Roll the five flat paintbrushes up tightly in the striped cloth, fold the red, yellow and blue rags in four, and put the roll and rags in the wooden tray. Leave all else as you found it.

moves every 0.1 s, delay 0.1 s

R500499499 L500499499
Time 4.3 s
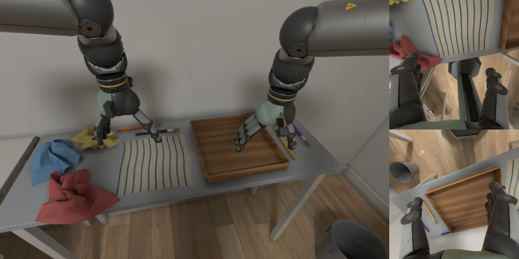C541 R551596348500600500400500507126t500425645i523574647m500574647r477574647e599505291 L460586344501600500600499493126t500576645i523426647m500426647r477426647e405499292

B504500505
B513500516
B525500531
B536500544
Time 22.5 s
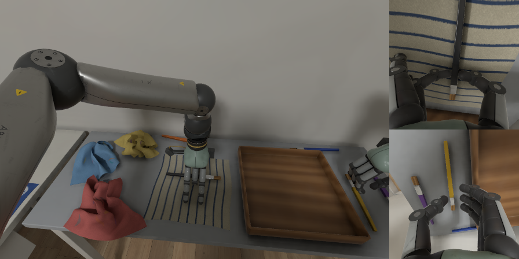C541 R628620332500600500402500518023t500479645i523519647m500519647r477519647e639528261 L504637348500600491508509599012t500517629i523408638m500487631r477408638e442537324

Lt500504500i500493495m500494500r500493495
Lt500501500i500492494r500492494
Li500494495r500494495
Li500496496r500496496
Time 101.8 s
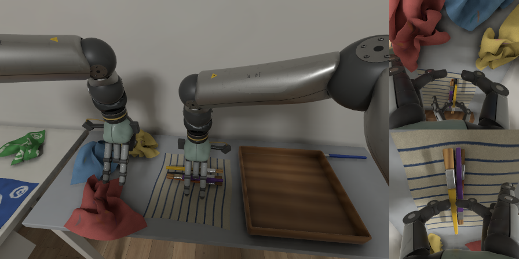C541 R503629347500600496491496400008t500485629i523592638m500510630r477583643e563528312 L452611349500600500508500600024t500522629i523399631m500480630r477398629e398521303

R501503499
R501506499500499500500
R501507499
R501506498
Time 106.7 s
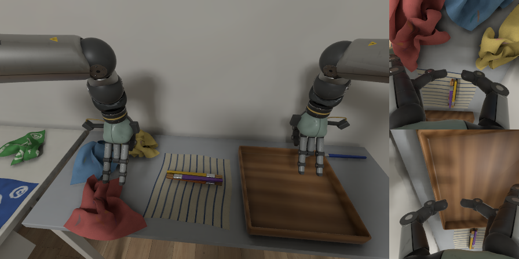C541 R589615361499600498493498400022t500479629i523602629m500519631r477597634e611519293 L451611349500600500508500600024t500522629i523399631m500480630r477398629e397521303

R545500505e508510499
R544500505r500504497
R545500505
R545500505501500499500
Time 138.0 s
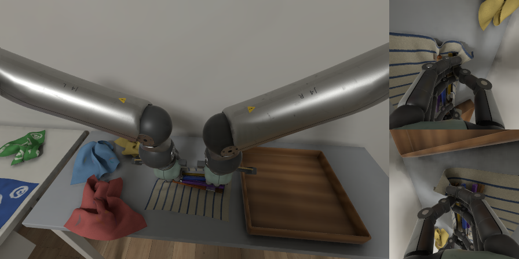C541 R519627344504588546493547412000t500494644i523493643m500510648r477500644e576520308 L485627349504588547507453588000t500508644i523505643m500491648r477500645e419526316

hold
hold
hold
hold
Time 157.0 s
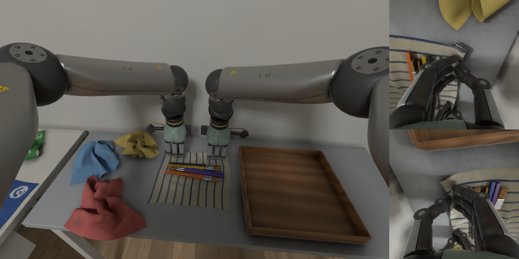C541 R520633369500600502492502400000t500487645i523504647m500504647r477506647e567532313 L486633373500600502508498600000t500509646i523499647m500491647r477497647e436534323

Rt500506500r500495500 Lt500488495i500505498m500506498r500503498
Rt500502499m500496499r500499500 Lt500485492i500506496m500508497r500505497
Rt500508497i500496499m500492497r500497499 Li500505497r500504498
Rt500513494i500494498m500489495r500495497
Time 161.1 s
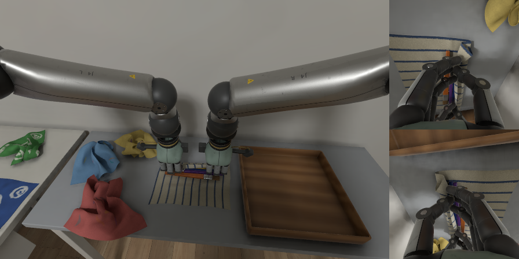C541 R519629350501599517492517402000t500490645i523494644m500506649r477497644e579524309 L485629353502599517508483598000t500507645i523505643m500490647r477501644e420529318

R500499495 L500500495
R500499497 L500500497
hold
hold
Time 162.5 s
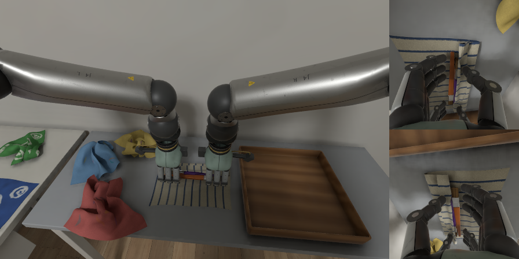C541 R519629345501599513492513401033t500474645i523523647m500525647r477524647e580524309 L484629348501599512508488599032t500526645i523476646m500475647r477477647e419530318

R500500492497500501500 L500500493497500500500
R500501491497500500500 L499500491497500500500
R499501491497500500500 L499500490497500500500
R499500491498500500500 L499501491497500501500
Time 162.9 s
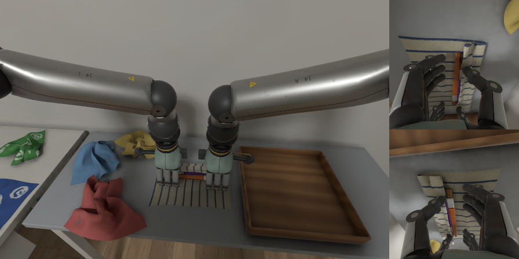C541 R519630342501600508492508401034t500474645i523525647m500525647r477525647e580525309 L484630345500600508508492599034t500527645i523475647m500475646r477475646e420529318

R499500491498500500500 L499501491497500501500
R499501491497500501500 L500501490
R499501491497500501500 L499502490497500500500
R500501491497500500500 L499503490497500500500
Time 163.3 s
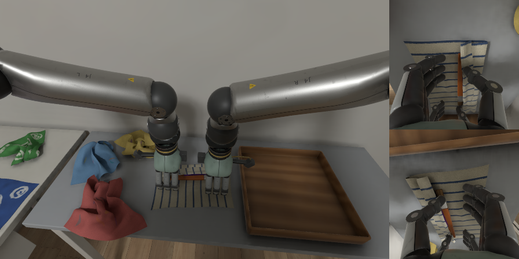C541 R518631338501600504492504400034t500473645i523525647m500525647r477525647e580526310 L484630342500600504508496600035t500527645i523475647m500475646r477475646e420529318

R500501492 L499503492497500500500t500499500
R499500494499500500500 L499503493
L499503495498500501500
hold
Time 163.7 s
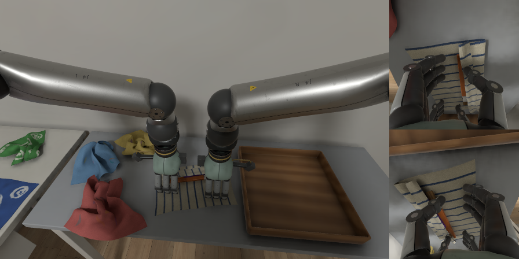C541 R518631335500600501492501400034t500473645i523525647m500525647r477525647e581526310 L484630339500600502508498600035t500527645i523475647m500475646r477475646e419530318

Lt500498501
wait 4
R500500499
hold
Lt500499500
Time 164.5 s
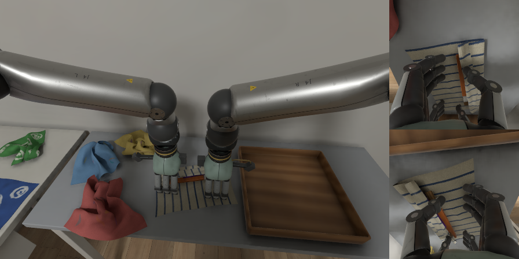C541 R518631335500600501492501400034t500473645i523525647m500525647r477525647e581526310 L484630339500600501508499600034t500527645i523475647m500475646r477475646e419530318

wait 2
R500497499 L499502497
R500494498 L499500495
R500490496 L499496493
R500486494 L499492492
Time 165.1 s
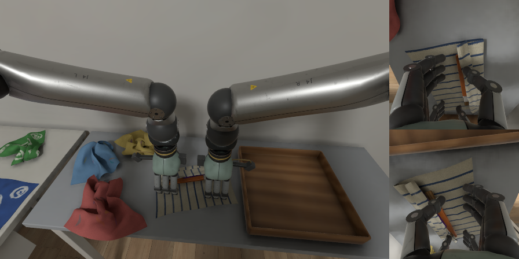C541 R518630335500600501492501400034t500473645i523525647m500525647r477525647e581526310 L483630338500600501508499600034t500526645i523475647m500475646r477475646e419530318

R499483491 L499487489
R499483488 L499485487t500501500
R499486487 L499486486
R499488489 L499488487e499492496
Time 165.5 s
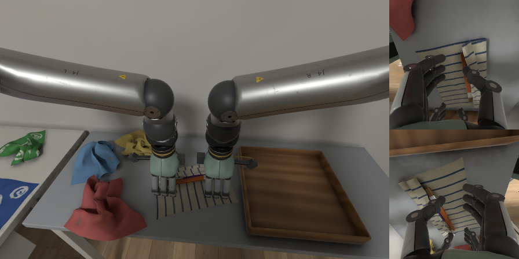C541 R517624331500600501492501400034t500473645i523525647m500525647r477525647e582522308 L483625334500600501508500600033t500526645i523475647m500475646r477475646e417527316

R500492492 L500492491e500490496
R500495495 L500495495e501491497
L500497497e501495498
R500499498e498498499
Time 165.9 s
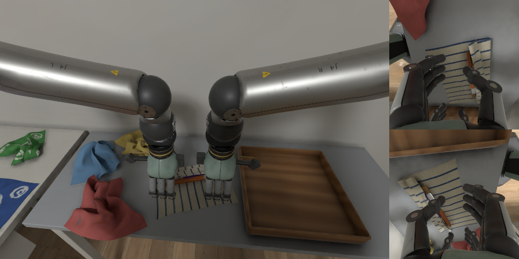C541 R517620328500600501492501400034t500473645i523525647m500525647r477525647e583520307 L483621331500600501508500600034t500527645i523475647m500475646r477475646e416523314

hold
hold
R501500502501499500500t500502500i500498500m500498500r500498500 L501500501501499500500t500498500i500502500m500501500r500501500
R501502506502498500500i500499500r500499500 L501501503503497500500t500497499i500501500
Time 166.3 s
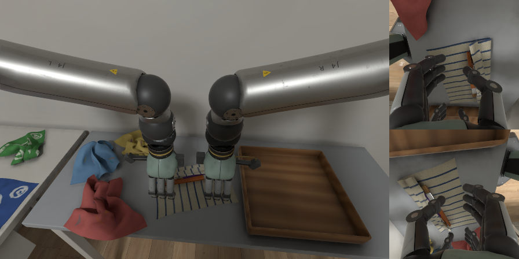C541 R517620328500600501492501400034t500473645i523525647m500525647r477525647e583519306 L483621330500600500508500600034t500527645i523475647m500475646r477475646e417522314

R501504511504496500500t500507498i500496499m500496499r500497499 L502502505506495500500t500493498i500503499m500503499r500503499
R501505515507493501500t500501500i500499500m500499500r500499500 L502503508508493500500t500499500i500501500m500499500r500500501
R501505518508492501500 L502503509509493500500t500496499i500502500m500502500r500502500
R501505519508492501500 L503503510509492500500t500502501i500500501m500501501r500500501
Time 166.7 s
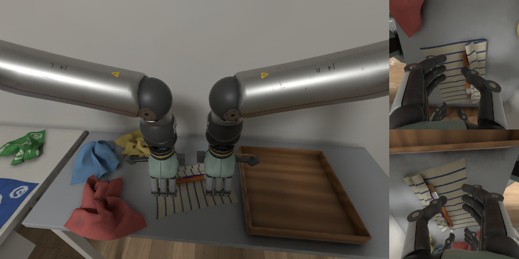C541 R517622333500600507499507400028t500477644i523523646m500522646r477523646e583519306 L483622333499600508501492600028t500523644i523477646m500476646r477477646e417522314

R501505519508492500500 L503504510509492501500r500501500
R502505519508492500500 L503504510509492501500
R502505518508492501500 L503504509509493500500
R501506517508493501500 L502505508509493500500
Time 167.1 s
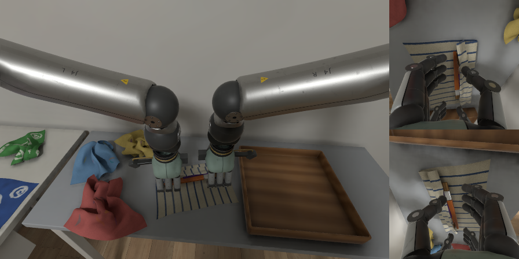C541 R518624342498598518511518402030t500476645i523523647m500523647r477523646e583520307 L484624338496598521489479597029t500524645i523477647m500477647r477477647e421523316

R501511513506495500500e499505503 L502509506507494500500
R500514507504497500500 L501512504504497500500
R500512503 L500511502502499500500
R500508500501499500500 L500508500
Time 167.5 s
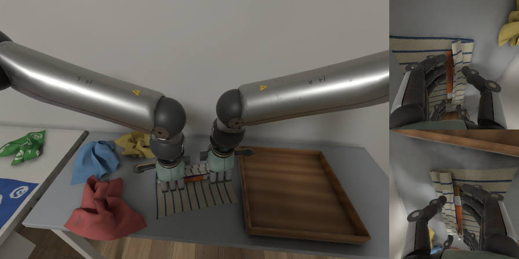C541 R518629348495596526518527405030t500476645i523523647m500523647r477523646e583523308 L485628342494595529481470594029t500524645i523477647m500477647r477477647e425525318

hold
hold
R500499499
hold
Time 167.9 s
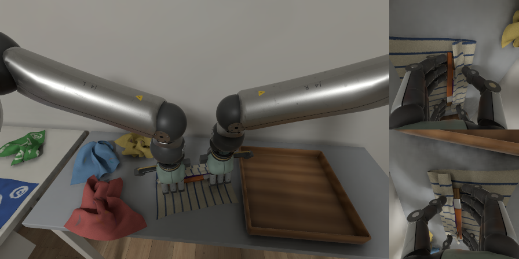C541 R518631348495596527519527406030t500476645i523523647m500523647r477523646e583524308 L485630342494595530481469593029t500524645i523477647m500477647r477477647e425527318

hold
R500500499 L500500499
hold
R500500499 L500501499
R500500499
R500501500 L500500500
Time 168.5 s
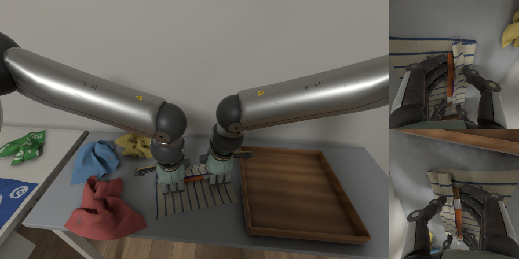C541 R518631348495596527519527406030t500476645i523523647m500523647r477523646e583524309 L485631342494595530481469593029t500524645i523477647m500477647r477477647e425527319

L500500500
hold
R500500499 L500500499
L500501499
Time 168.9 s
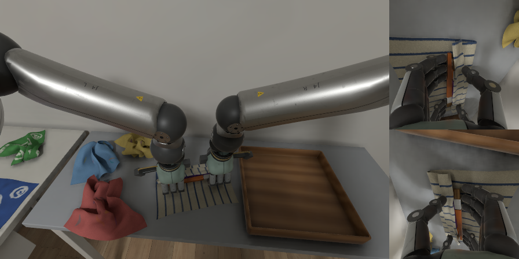C541 R518632349495596527519527406030t500476645i523523647m500523647r477523646e583525309 L485631342494595530481469593029t500524645i523477647m500477647r477477647e426527319

hold
hold
hold
R500500500497500500500t500503500i500497500m500496500r500497500 L501500499499499500500t500496500i500505500m500504500r500504500
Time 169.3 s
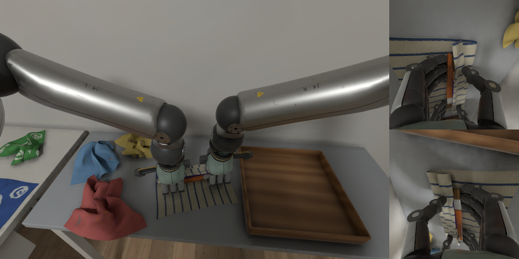C541 R518632349495596527519527406030t500476645i523523647m500523647r477523646e583525309 L485632342494595530481469593029t500524645i523477647m500477647r477477647e426528319

R500501500495500500500t500507500i500493500m500493500r500493500 L501501499498499500500t500493500i500508500m500508500r500508500
R500500499498500500500t500510500i500490500m500490500r500490500 L501500498501500500500t500490500i500511500m500511500r500510500
R501500496502500500500t500510500i500490500m500495500r500490500 L500499496505500501500t500495500i500506500m500506500r500506500
R501500495505500501500t500505500i500495500m500495500r500495500 L500500495507500502500t500495500i500506500m500506500r500506500
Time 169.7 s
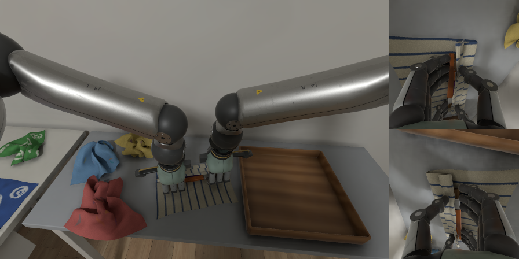C541 R518632349495597524519524405016t500482645i523516647m500516647r477516647e583525309 L485632342494595531481469593016t500519645i523485647m500485647r477484647e426528319

R502500495506500501500t500501500i500499500m500499500r500499500 L501500495508500502500t500496499i500503499m500503499r500503499
R502500495506500501500t500504499i500498499m500496499r500498499 L501500495509500502500t500492497i500505498m500505498r500504498e517497502
R501500495507500501500t500505498i500497499m500496499r500497499 L500501495509500502500t500491497i500505498m500505498r500504498e522491500
R501500495508500502500t500505498 L501501495509500502500e524491500
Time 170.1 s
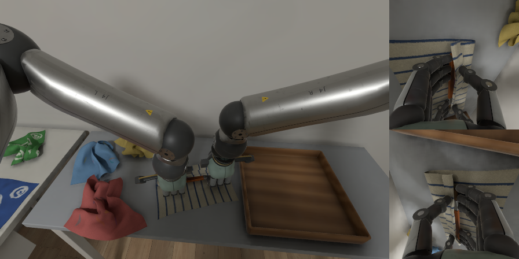C541 R518632347493594532518533407008t500487645i523512646m500512646r477513646e585525309 L485632340491590542482457588011t500517645i523488647m500488647r477488646e432527320

R501500495508500502500t500504498i500498499r500497499 L501500495509500501500e526493499
R500500496507500501500t500504499i500498500m500498500 L501501495507500501500e522494499
R499500496506500501500m500498499 L500501496505500501500e520493498
Ri500498500r500498500 Lr500501500e510497499
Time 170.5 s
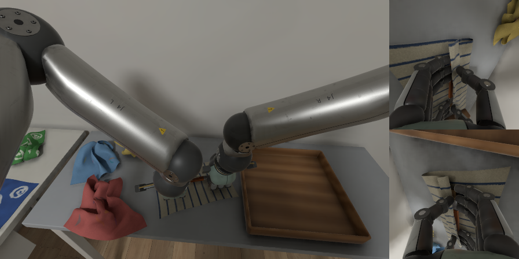C541 R518633346491590542518543412000t500492643i523509646m500509646r477510645e586525308 L486632339489585552483447583004t500513644i523491646m500491646r477490646e442522319

Rt500496502i500501501m500501501r500501501
Rm500502501
R500499499r500501501 Lt500497499i500501500
R500499499501500500500i500501500
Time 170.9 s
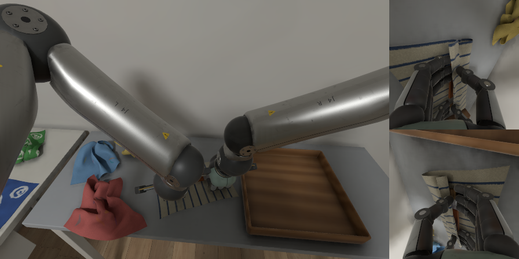C541 R518633345491589544517545412003t500489644i523510647m500510646r477510646e587526308 L486632339489584553483445582004t500512644i523491646m500491646r477490646e445521319

hold
Lm500501500
hold
hold
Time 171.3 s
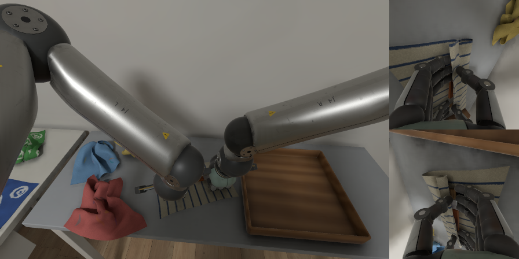C541 R518633345491589544517545413005t500488644i523510647m500511646r477511647e587526308 L486632339489584553483445582003t500512644i523492646m500491646r477490646e445521319

Lr500501500
hold
hold
hold
hold
